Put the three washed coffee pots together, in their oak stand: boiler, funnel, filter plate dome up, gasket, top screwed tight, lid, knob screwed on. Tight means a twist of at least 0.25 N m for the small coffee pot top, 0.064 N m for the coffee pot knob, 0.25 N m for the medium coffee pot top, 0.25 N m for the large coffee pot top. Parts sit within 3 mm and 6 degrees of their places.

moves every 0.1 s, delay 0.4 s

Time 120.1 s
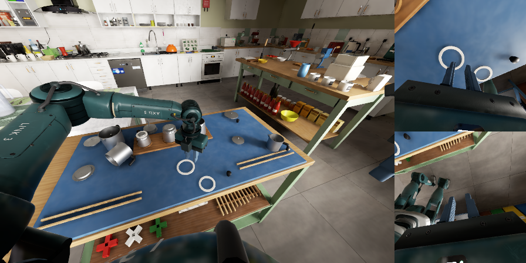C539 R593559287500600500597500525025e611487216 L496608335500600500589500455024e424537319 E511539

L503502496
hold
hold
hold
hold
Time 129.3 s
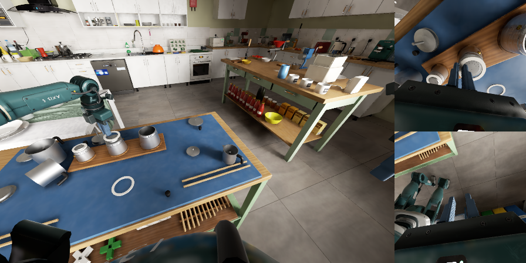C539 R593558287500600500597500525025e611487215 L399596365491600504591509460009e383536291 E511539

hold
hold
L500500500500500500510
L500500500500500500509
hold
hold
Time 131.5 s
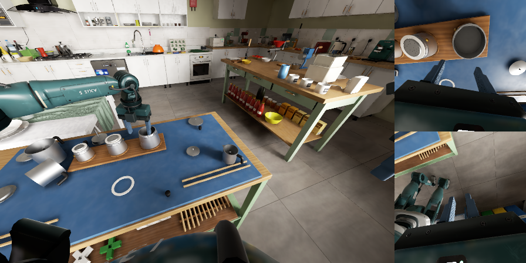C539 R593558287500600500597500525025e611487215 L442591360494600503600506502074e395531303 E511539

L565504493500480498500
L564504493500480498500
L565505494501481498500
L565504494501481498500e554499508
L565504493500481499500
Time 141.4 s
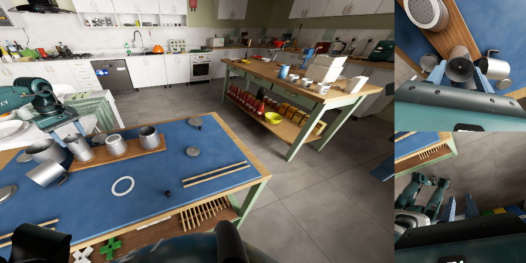C539 R593558287500600500597500525025e611487216 L373593351500600500453500412063e373540276 E511539

L500505500499539500500e501498500
L500504500499525500500e501498500
hold
hold
L501504500500501500500
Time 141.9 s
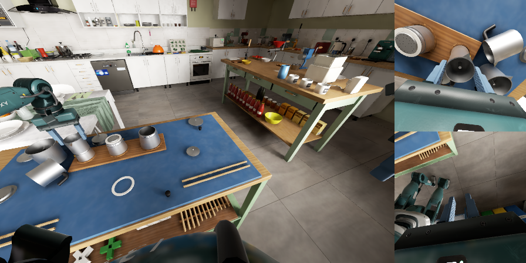C539 R593559287500600500597500525025e611487216 L373594351500600500408500461063e373541276 E511539

hold
hold
L500500501500500500500
hold
hold
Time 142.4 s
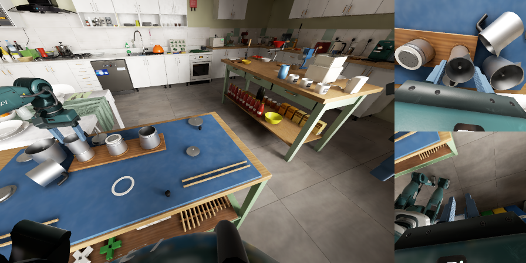C539 R593558287500600500597500525025e611487216 L373593351499600500402499482063e373540276 E511539

hold
L500501500500500500513
hold
hold
hold
hold
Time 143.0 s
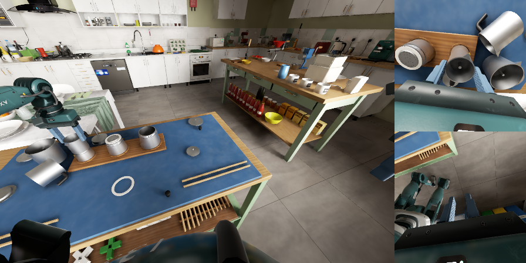C539 R593558287500600500597500525025e611487216 L373593351499600500402499482063e374539276 E511539

L500496500
L500490500500500499500
L500487501
L500489501500499500475
L500493501500480500500
L500497500500457500500
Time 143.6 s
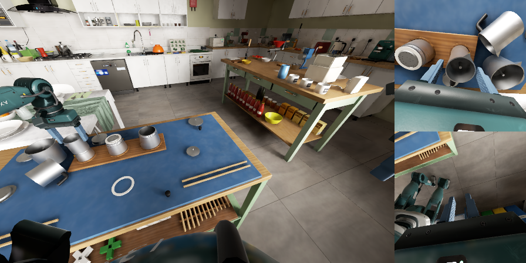C539 R593558287500600500597500525025e611487215 L373592351499600500402499482076e374539276 E511539

L500500500500444500500
L500500500501440501500
L500500500501439501500
L500500500501440500500
L500500500501439500500
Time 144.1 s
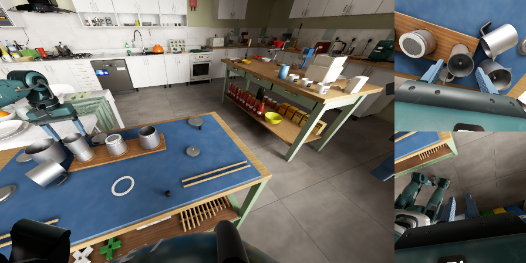C539 R593558287500600500597500525025e611487215 L373588351500600500417500445076e374539276 E511539

L499500500501439500500e501496499
L500501500501439501500
L500500500501439501500
L500500500500440500500
L499500500501439500500
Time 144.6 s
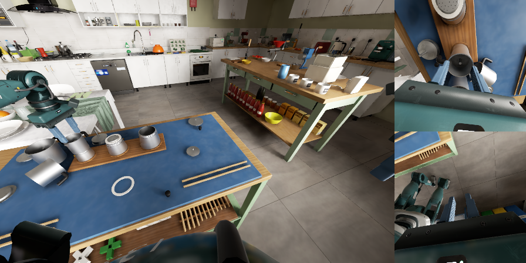C539 R593558287500600500597500525025e611487215 L373588351500600501502501400051e374539276 E511539

L500500500501439501500
L500500500501440501500
L500500500501440500500
L500500500501439500500
L500500500501439500500
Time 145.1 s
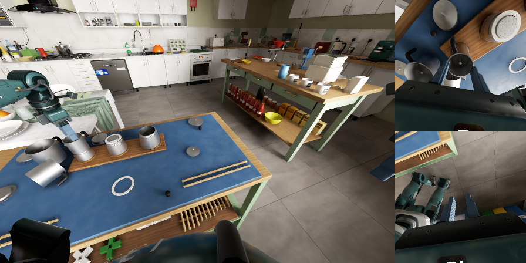C539 R593558287500600500597500525025e611487215 L373588351499600501591501458051e374539276 E511539

L500500500501440501500e501498501
L500500500500439501500
L501500500501439500500
L500500500501439500500
L500500500501439500500
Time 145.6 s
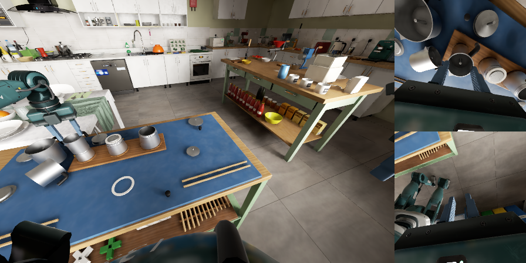C539 R593558287500600500597500525025e611487215 L373588351499600500578501563051e374539276 E511539

L500500500501440500500
L500500500500440501500e501498500
L500500499500439501500
L501500500501441500500
L500500500501459500500
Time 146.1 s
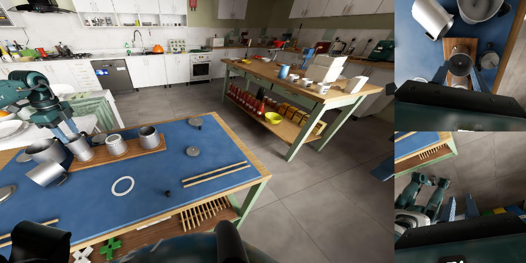C539 R593558287500600500597500525025e611487216 L373588351499600500467500594051e374539276 E511539

hold
L500500500500497500500
hold
hold
L500501500
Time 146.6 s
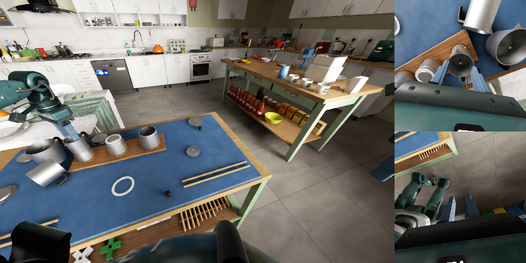C539 R593558287500600500597500525025e611487216 L373589351500600500406500533051e374539276 E511539

L500506500
L500512499500501500500
L500513499500516500500
L500512499499535500500
L499510499498547500500
L499509499498549500500
